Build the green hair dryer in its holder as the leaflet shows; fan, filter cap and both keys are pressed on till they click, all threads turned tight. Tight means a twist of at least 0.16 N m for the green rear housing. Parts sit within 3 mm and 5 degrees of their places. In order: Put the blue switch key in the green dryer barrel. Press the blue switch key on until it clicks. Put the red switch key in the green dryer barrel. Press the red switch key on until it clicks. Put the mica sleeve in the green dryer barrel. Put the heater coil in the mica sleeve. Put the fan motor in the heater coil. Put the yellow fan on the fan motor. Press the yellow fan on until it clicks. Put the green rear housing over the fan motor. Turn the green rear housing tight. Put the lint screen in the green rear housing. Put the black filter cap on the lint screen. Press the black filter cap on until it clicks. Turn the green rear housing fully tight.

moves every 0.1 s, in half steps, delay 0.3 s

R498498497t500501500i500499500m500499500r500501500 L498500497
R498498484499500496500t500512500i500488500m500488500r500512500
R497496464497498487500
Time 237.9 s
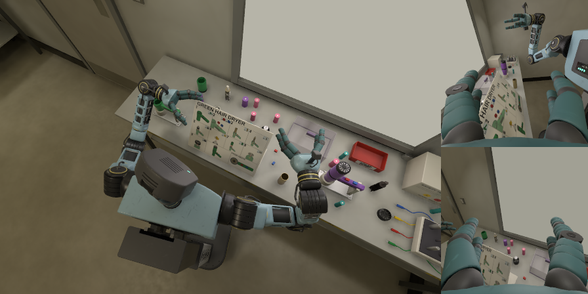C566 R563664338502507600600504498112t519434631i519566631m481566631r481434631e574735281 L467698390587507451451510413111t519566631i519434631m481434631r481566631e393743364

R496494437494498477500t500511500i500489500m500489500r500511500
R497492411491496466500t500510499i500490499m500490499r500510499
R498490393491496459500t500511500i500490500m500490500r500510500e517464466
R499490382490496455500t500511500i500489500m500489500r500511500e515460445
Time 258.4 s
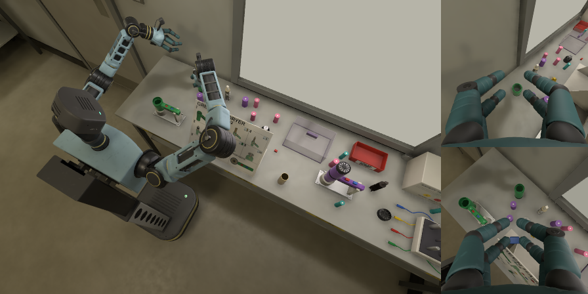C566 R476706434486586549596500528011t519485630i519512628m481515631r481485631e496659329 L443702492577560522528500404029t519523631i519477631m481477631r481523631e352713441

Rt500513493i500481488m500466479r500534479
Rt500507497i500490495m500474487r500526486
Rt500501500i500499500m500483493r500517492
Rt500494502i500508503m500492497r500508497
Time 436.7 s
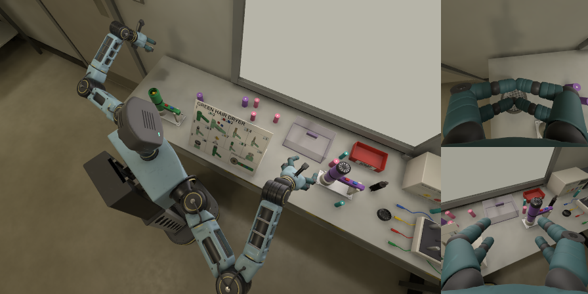C566 R575704321563558552564500423074t519455631i519545631m481545631r481455631e506698229 L402721512535580549581500441000t519508605i519495603m481491609r481509609e347707425

Lt500487489i500517484m500520481r500481480 B501490506
Lt500484486i500521479m500523475r500478475 B501480513
Lt500490492i500514487 B502469520
Lt500494495i500509493m500520480r500480480 B503459526
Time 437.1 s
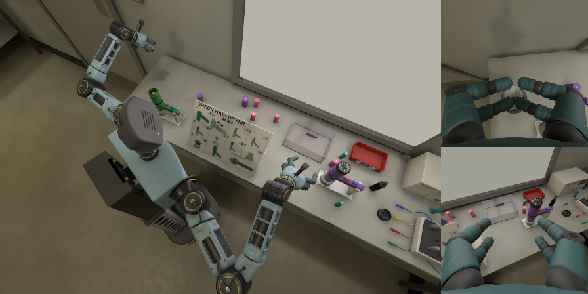C566 R575704321563558552564500423074t519455631i519545631m481545631r481455631e506698229 L402721511535580549581500441001t519509606i519492605m481491609r481509609e347707424

Lt500497497i500505496m500517484r500483484 B504451531
Lt500500499i500502499m500513489r500487489 B504444535
Lt500503502i500497502m500509493r500491493 B505438539
Lt500505504i500493505m500505497r500495497 B505434542
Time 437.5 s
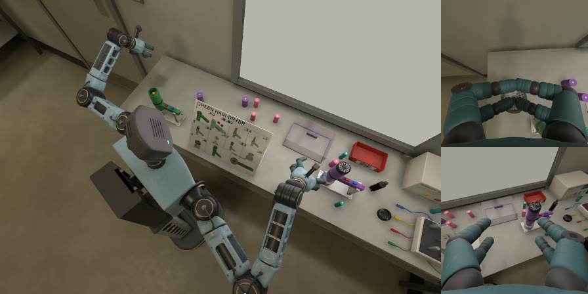C566 R585704321560557556569500427074t519455631i519545631m481545631r481455631e519698225 L400721499532580551585500447000t519506604i519496602m481491609r481509609e350707411

Lt500505504i500492505m500502498r500498498 B506433544
Lt500500501i500498501m500507495r500493495 B506433544
Lt500492493i500511491m500515486r500485486 B506434542
Lt500485486i500519481m500522477r500478476 B505437540
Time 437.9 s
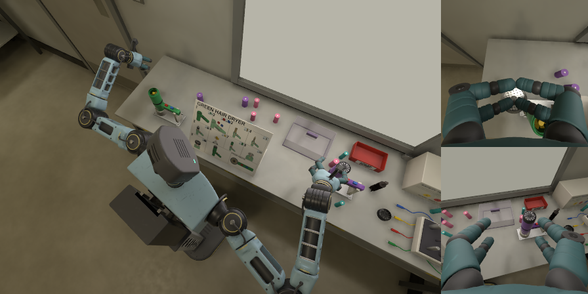C566 R603704321553558563577500436074t519455631i519545631m481545631r481455631e548698218 L399721476526580554590500457001t519510607i519492605m481491609r481509610e359707384

Lt500487488i500518483m500522476r500478475 B504442537
Lt500491493i500512490m500521477r500479476 B504448533
Lt500495496i500508494m500519482r500481481 B503456528
Lt500498498i500504497m500515487r500485486 B502466522
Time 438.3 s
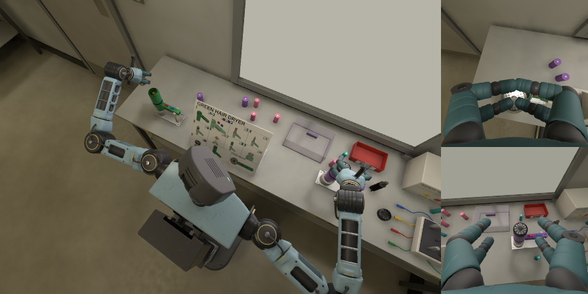C566 R623704323544558569584500446074t519455631i519545631m481545631r481455631e581698215 L401721452519580557595501468000t519506604i519496601m481491609r481509610e372707356

Lt500501500i500500501m500511491r500489490 B501476516
Lt500504502i500496503m500507495r500493494 B501486509
Lt500506504i500492505m500502498r500497498
hold
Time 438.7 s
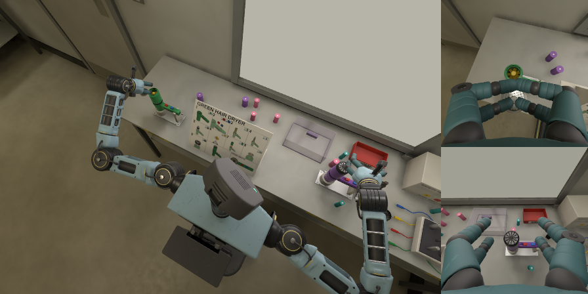C566 R635704326539558572588500452074t519455631i519545631m481545631r481455631e603698215 L403721437514580559597501476000t519507604i519496602m481491609r481509610e383707337

Lt500497498i500503498m500510492r500490492
Lt500488490i500514487m500518483r500482482
Lt500484486i500520480m500522476r500478475
Lt500489491i500515486
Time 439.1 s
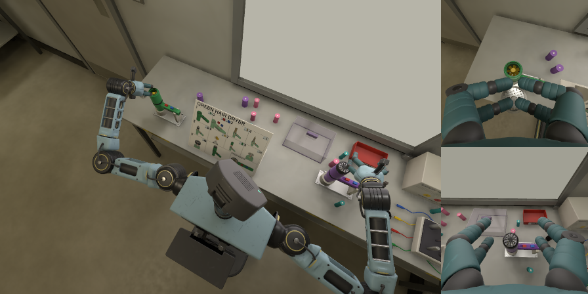C566 R635704327538558572588500453074t519455631i519545631m481545631r481455631e607698215 L403721436514580558597500477006t519512608i519490606m481491609r481509609e385707334

Lt500493495i500510492m500520480r500480479
Lt500496497i500506495m500517484r500483483
Lt500499499i500502498m500514489r500486488
Lt500502501i500498501m500509493r500490492
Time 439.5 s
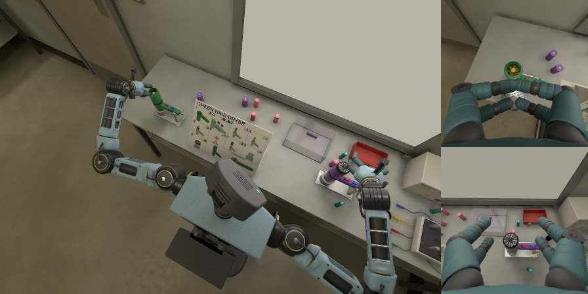C566 R635704326538558572588500453074t519455631i519545631m481545631r481455631e607698215 L403721436514580559597501477000t519506604i519496602m481491609r481509610e385707334

Lt500505503i500494504m500505497r500495496
Lt500506504i500492505m500502499r500497498
Lt500503502i500496503m500505497r500494496
Lt500494495i500509493m500515488r500485487
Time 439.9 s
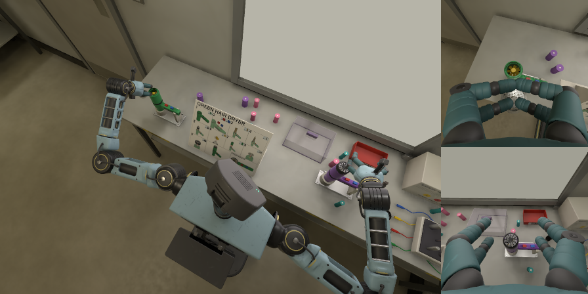C566 R635704327538558572588500453074t519455631i519545631m481545631r481455631e607698215 L403721436514580558597500477000t519507605i519494603m481491609r481509610e385707334

Lt500486487i500518482m500521478r500479477
Lt500486487i500519481m500522475r500478475
R504502495500502500500 L500502497t500492493i500511490m500521478r500479477
R514516488500508500500 L499518502t500495496i500507495m500518483r500482482
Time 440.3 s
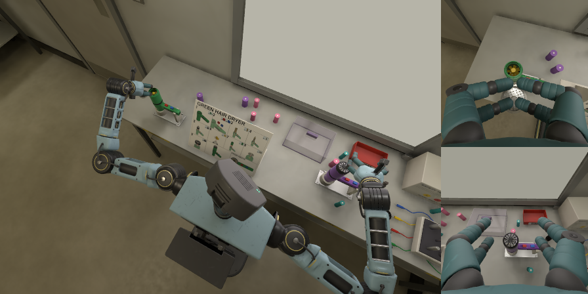C566 R635704327538558572588500453074t519455631i519545631m481545631r481455631e607698215 L403721436514580558597500477000t519508605i519494603m481491609r481509609e385707334

R531532481500518500500 L498536503t500498498i500503498m500515487r500485486
R548554472500528500500 L497558508t500501501i500499501m500511492r500489491
R564570464499538502500 L495570506t500504503i500495504m500506496r500493495
R574580459499544502500 L495564506t500506504i500492505m500502498r500498498
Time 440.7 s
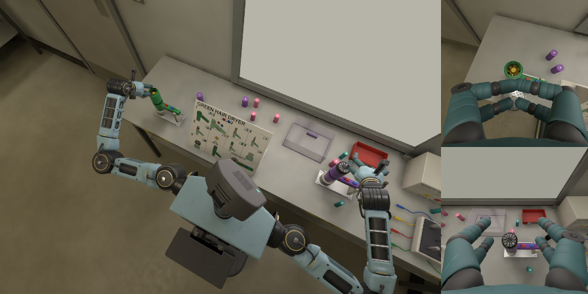C566 R637705326540558571587500451074t519455631i519545631m481545631r481455631e607698215 L403723436514580558597500477000t519506604i519496602m481491609r481509609e385707334

R579584456500546500500 L496550505
R580586454500548500500 L499530502t500496497i500505496m500512491r500488490
R580586454500548500500 Lt500487489i500516485m500519481r500481480
R582586455499548502500e516506515 Lt500485486i500520480m500522476r500478475
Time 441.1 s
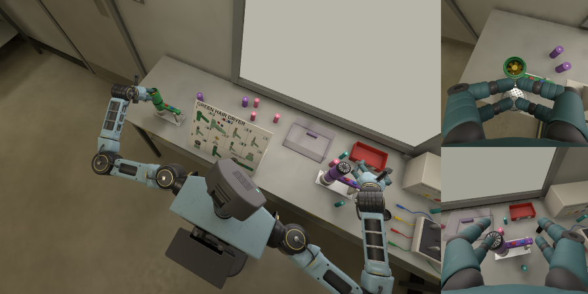C566 R647716320553558561575500434074t519455631i519545631m481545631r481455631e605697212 L402733438514580558597500477003t519511607i519491605m481491609r481509609e384708332

R582586455499548502500 Lt500490491i500514487
R582586455500548500500 Lt500494495i500509493m500520481r500480480
R582586455500548500500 Lt500497498i500505497m500517486r500483485
R582586455500550500500 Lt500500499i500501499m500513490r500487489
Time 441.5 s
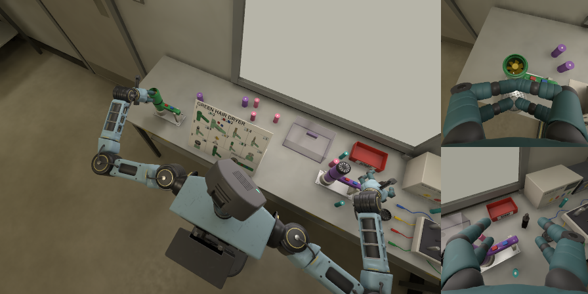C566 R661731312567559545555501417074t519455631i519545631m481545631r481455631e605697213 L402736438514580558597500477000t519506604i519496601m481491609r481509609e384708332

R582586455499550502500 Lt500503502i500497502m500509494r500491493
R583586457499548502500 Lt500505503i500493504m500504497r500496496
R583588456498548499500 Lt500505504i500492505m500502498r500497498
R583588456498548499500 Lt500499500i500500501m500507495r500492494
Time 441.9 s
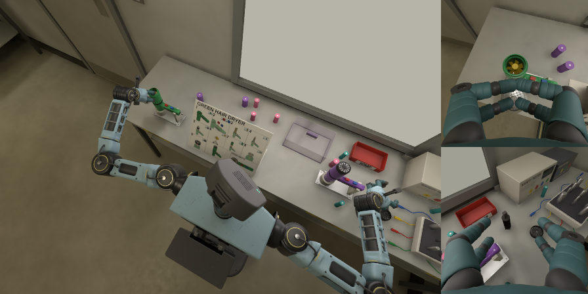C566 R674745305576559526531501405074t519455631i519545631m481545631r481455631e609698218 L402736438514580558597500477000t519507605i519495602m481491609r481509609e384708332

R581586457500548500500 Lt500491493i500512491m500516486r500484485
R581582457499546502500 Lt500485486i500520480m500522476r500478475
R575576460500544500500 Lt500488489i500517483
R560562466500536500500 Lt500492493i500512490m500521478r500479477
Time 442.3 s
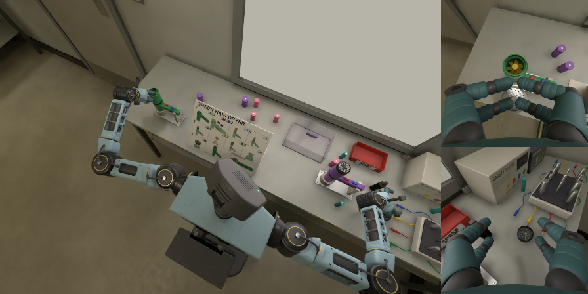C566 R688760297580560504505500400074t519455631i519545631m481545631r481455631e615700227 L402736438514580558597500477003t519510607i519490606m481491609r481509609e384708332

R543546475500528500500 Lt500495496i500508494m500518483r500482482
R524526486 Lt500498499i500504498m500515488r500485487
Lt500501501i500499500m500511492r500489491
Lt500504503i500495503m500506496r500493495
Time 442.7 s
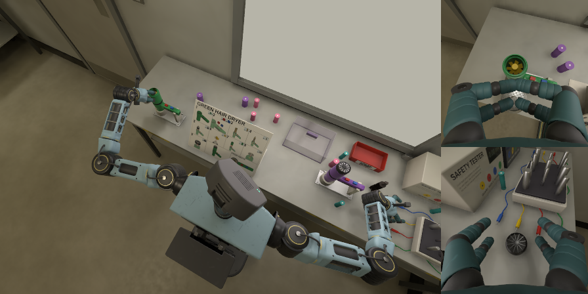C566 R700772291579560485482500402074t519455631i519545631m481545631r481455631e620704239 L402736438514580558597501477000t519506604i519496602m481491609r481509609e384708332

Lt500506503i500492504m500502498r500497498
Lt500505503i500493504
Lt500496496i500506496m500512490r500488490
Lt500487489i500516485m500519481r500480480
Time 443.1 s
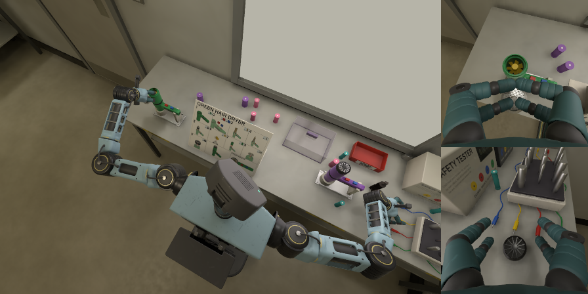C566 R702774289578560481477500403074t519455631i519545631m481545631r481455631e621706243 L402736438514580559597501477000t519509606i519493604m481491609r481509609e384708332

Lt500485486i500520480m500522476r500477475
Lt500490492i500514487
Lt500494495i500509493m500520481r500480480
Lt500497497i500505496m500517485r500483484
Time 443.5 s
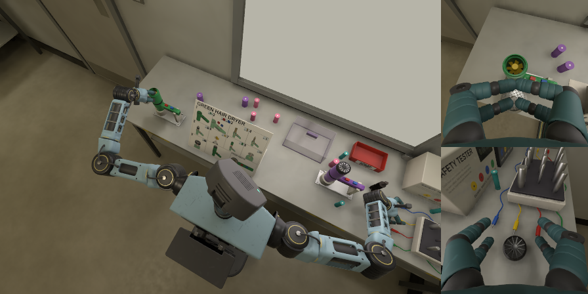C566 R702774289578560481477500403074t519455631i519545631m481545631r481455631e621706243 L402736438514580558597501477000t519506604i519496602m481491609r481509609e384708332

Lt500500499i500501499m500513490r500487489
Lt500503502i500497502m500509494r500491493
Lt500505504i500493505m500504498r500496497
R501500498 L497498498t500506504i500492505m500502498r500497498
Lt500499500i500500501m500508494r500492494
Lt500491493i500512491m500516486r500484486
R500500497 L498500499t500485486i500520480m500522476r500478476
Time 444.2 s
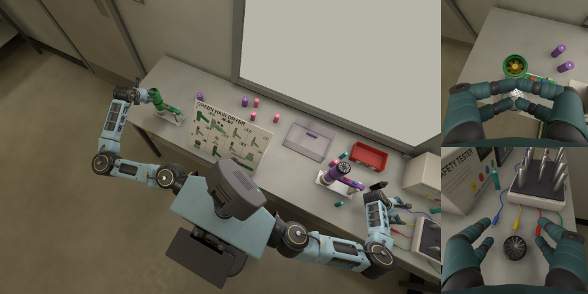C566 R702774289578560481477500403074t519455631i519545631m481545631r481455631e621706243 L402736438514580558597501477000t519509606i519493604m481491609r481509609e384708332

Lt500487489i500517483r500478475
Lt500492494i500512490m500521478r500479478
Lt500495496i500508494m500518483r500482482
L503500510t500498499i500504497m500515487r500485487
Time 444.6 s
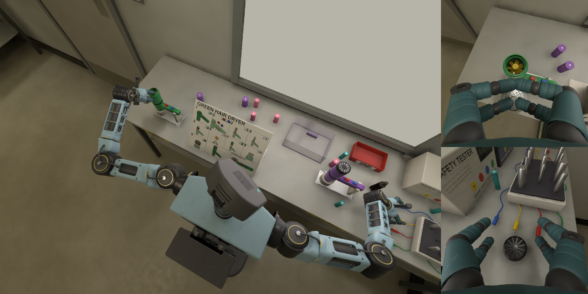C566 R702774289578560481477500403074t519455631i519545631m481545631r481455631e621706243 L402736438514580559597501477000t519506604i519496602m481491609r481509609e384708331

L507500526t500501501i500499500m500511492r500489491
L512502546t500504502i500495503m500506495r500493495
L515502558t500506503i500492504m500502498r500498498
L517504562t500505503i500493504
L516504564t500496497i500505496m500512490r500488490
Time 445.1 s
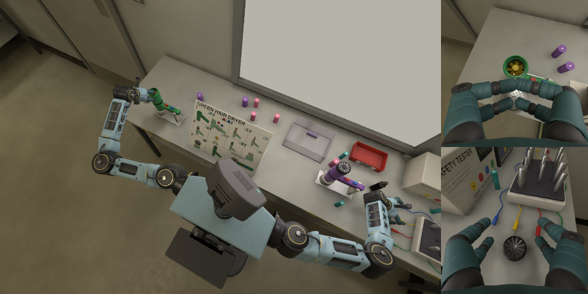C566 R702774289578560482477500403074t519455631i519545631m481545631r481455631e621706243 L402736440514580558597500477000t519507605i519495603m481491609r481509609e385707333

L513508554t500487490i500516486m500519482r500481481
R500498497 L510512539t500485486i500520480m500522476r500478475
L505514522t500490492i500515487
Lt500494495i500509493m500520481r500480480
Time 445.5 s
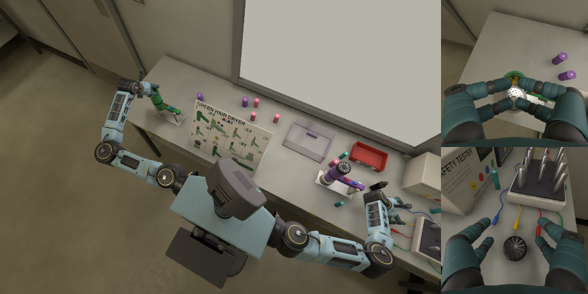C566 R702774289578560481477500403074t519455631i519545631m481545631r481455631e621706243 L405737450514580558597500477005t519511607i519490606m481491609r481509609e387703342

Lt500497498i500505496m500517486r500483485
Lt500500499i500501499m500513490r500487489
Lt500503502i500497502m500509494r500491493
Lt500505503i500493504m500504497r500496497
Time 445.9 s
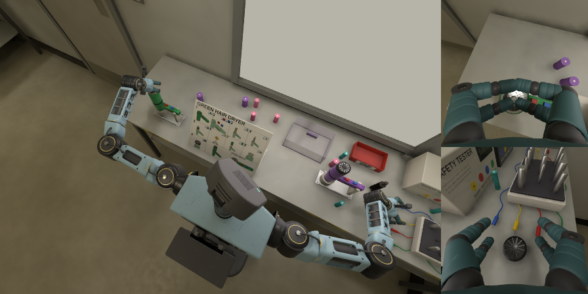C566 R702774289578560481477500403074t519455631i519545631m481545631r481455631e621706243 L407739455514580558597500477000t519506604i519496602m481491609r481509609e390701347

Lt500506504i500492505m500502498r500497498
Lt500499500i500500501m500507495r500492494
Lt500491493i500512491m500516486r500484485
Lt500485486i500520480m500522476r500478475
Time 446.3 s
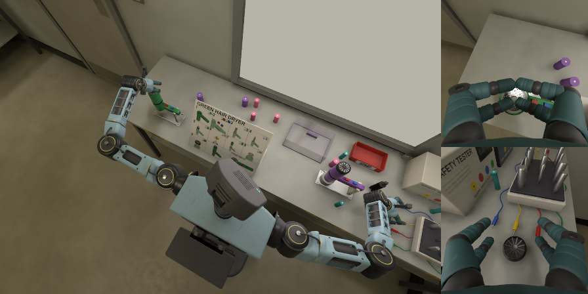C566 R702774289578560481477500403074t519455631i519545631m481545631r481455631e621706243 L407739455514580558597501477001t519510606i519492604m481491609r481509609e390701347

Lt500487489i500517483
Lt500492493i500512490m500521478r500479477
L500500497t500495496i500508494m500518483r500482482
L500504497t500498499i500504498m500515488r500485487
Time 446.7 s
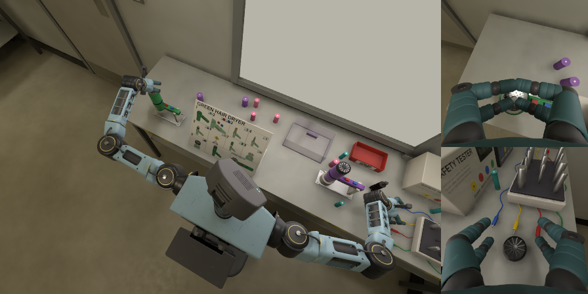C566 R702774289578560481477500403074t519455631i519545631m481545631r481455631e621706243 L407739455514580558597501477000t519506604i519496602m481491609r481509609e390701347

L500510497t500501501i500499500m500511492r500489491
L500514497t500504503i500495503m500506496r500493495
L500514497t500506503i500492504m500502498r500497498
L500510497t500505503
Lt500496497i500506496m500512491r500488490
Lt500487489i500516485m500520481r500481481
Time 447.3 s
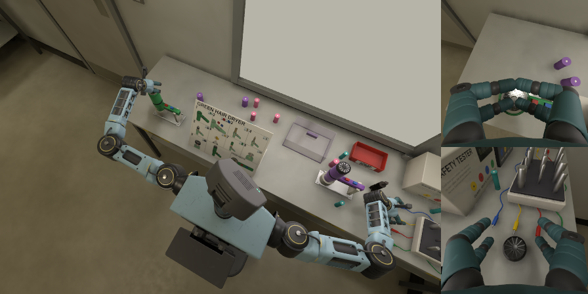C566 R702774289578560481477500403074t519455631i519545631m481545631r481455631e621706243 L407741455514580559597501477000t519508606i519494604m481491609r481509609e390702347

Lt500485486i500520480m500523475r500478475
Lt500490491i500514487
Lt500494495i500509493m500520480r500480480
Lt500497497i500505496m500517485r500483485
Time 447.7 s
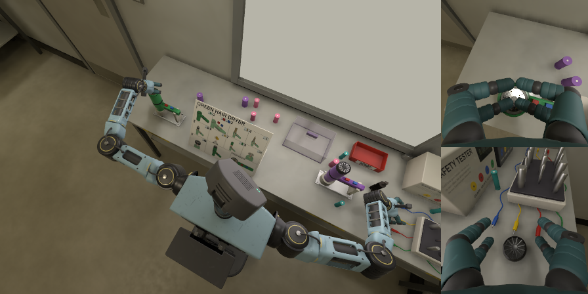C566 R702774289578560481477500403074t519455631i519545631m481545631r481455631e621706243 L407742455514580559597501477000t519507604i519495603m481491609r481508609e389702347

Lt500500499i500501499m500513489r500487489
Lt500503502i500497502m500509493r500491493
Lt500505504i500493505m500505497r500495497
Lt500506503i500492504m500503497r500497497
Lt500508503i500490505m500498499r500502499
Lt500510502i500489504m500493500r500508500
Li500490502m500492500r500509500
Li500494502r500508501
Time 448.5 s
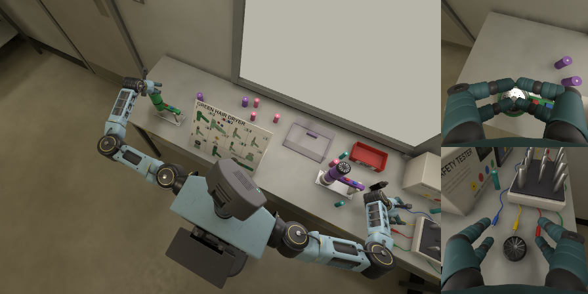C566 R702774289578560481477500403074t519455631i519545631m481545631r481455631e621706243 L407742455514580558597501477003t519511607i519491605m481491609r481509609e390702347

Lt500501500
Li500500501r500502500
Lt500499500i500501500
hold
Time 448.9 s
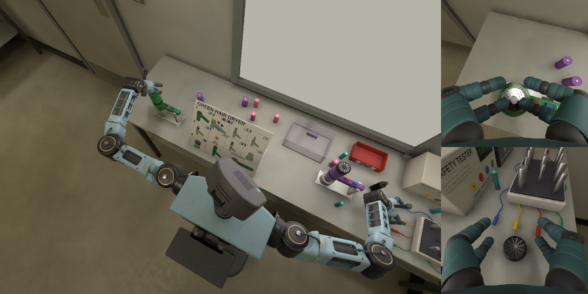C566 R702774289578560481477500403074t519455631i519545631m481545631r481455631e621706243 L407742455514580558597501477024t519520609i519480609m481484609r481516609e389702347

Lt500499500i500501500
Lt500499500i500501500
hold
R498504499 Lt500499500i500501500
R498518499 Li500501500
R496536499
R496552499
R494560501e503516531
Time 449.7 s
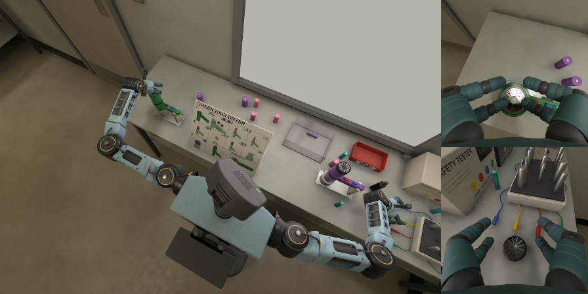C566 R702775289578560481477500403074t519455631i519545631m481545631r481455631e621706243 L407742455514580558597501477021t519519609i519481609m481482609r481518609e389702347

R496556499
R496546499
R497534498
R498524499
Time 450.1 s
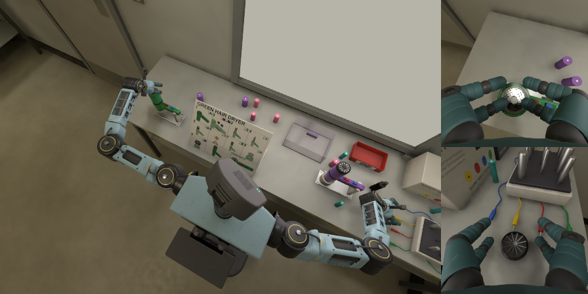C566 R702783289578560481477500403074t519455631i519545631m481545631r481455631e621708246 L407742455514580558597501477020t519518609i519482609m481482609r481518609e389702347

hold
hold
hold
Rt500506500i500493500m500493500r500507500
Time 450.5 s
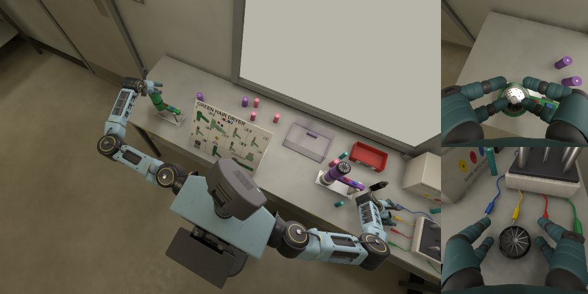C566 R702789289578560481477500403074t519455631i519545631m481545631r481455631e622710250 L407742455514580558597501477020t519518609i519482609m481482609r481518609e389701347

Rt500504500
Rt500517499i500473497m500473497r500527497
Rt500504500i500495500m500495500r500505500
Rt500505500i500498500
Rm500499500r500501500
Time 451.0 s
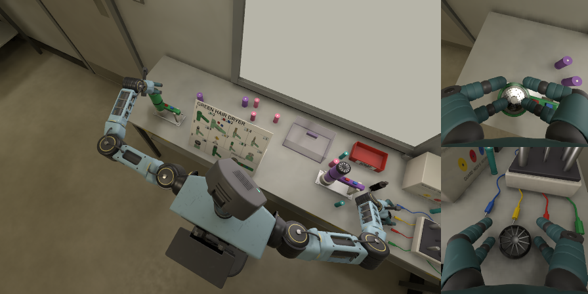C566 R701789290578560481477500403067t519458631i519541631m481541631r481459631e622711250 L407742455514580558597501477020t519518609i519482609m481482609r481518609e389701347

Ri500503500r500503500
Rm500497500
Rr500504500
Rm500496500r500504500
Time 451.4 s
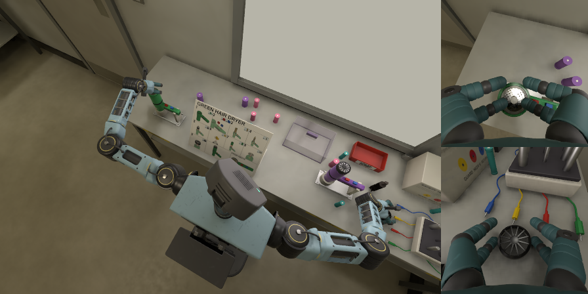C566 R701789290578560481477500403052t519465631i519533631m481536631r481463631e622711250 L407742455514580558597501477020t519518609i519482609m481482609r481518609e389701347

hold
Rr500504500
Rm500495500r500505500
R498484499500502500500 L498486499
R498462499500504500500m500495499 L498470499t500501500i500499500m500498500r500501500
R498428499500510500500m500494499r500506499 L500444497t500510504i500490504m500489504r500510504
R501398498500516500500 L500422497t500521515i500476518m500476518r500524518
R501376498500520500500 L500404497t500523520i500477520m500477520r500524520
R501364498500524500500m500494499 L498400499t500516515i500483515
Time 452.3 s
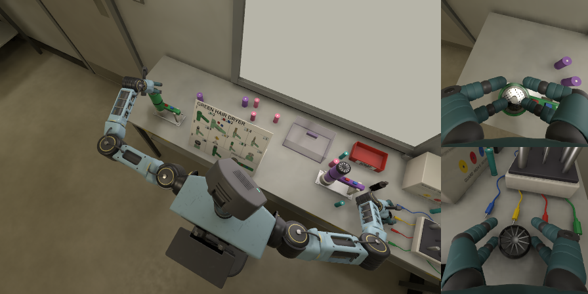C566 R701787290577560481476500403052t519466631i519534631m481536631r481464631e622710249 L407740455514580558597501477020t519518609i519482609m481482609r481518609e390701347

R500360500500524500500m500493499r500507499 L498410499
R500358500500526500500 L500428500r500502502
R500358500500526500500 L500454497
R500358500500526500500 L500476497
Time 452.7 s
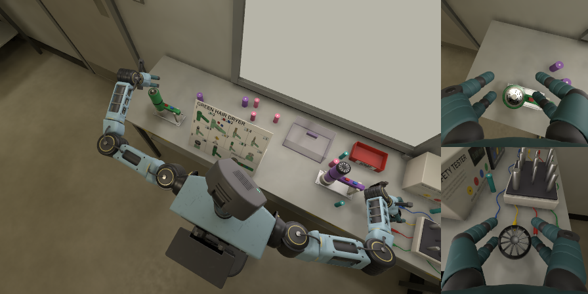C566 R702769290575560473467500406052t519466631i519534631m481536631r481465631e621705245 L406727455514580559597500477066t519542628i519459627m481460627r481541627e390700348

R500360500498524499500m500492499r500508499 L500490497
R500364500498524499500e507472536 Le502500501
R500382500498520499500
R500406500498518499500
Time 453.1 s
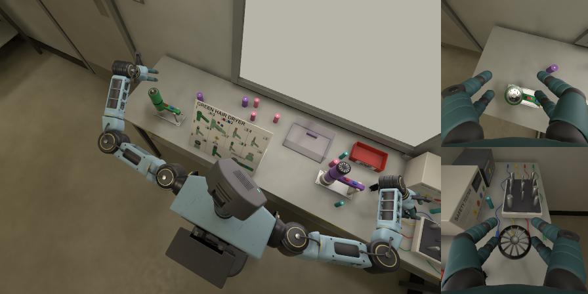C566 R702746290570561463454500411052t519466631i519534631m481535631r481465631e622702246 L407717455514580558597501477069t519543629i519457629m481457629r481543629e392698351

R498438499m500491499r500509499
R500466497
R500486497
hold
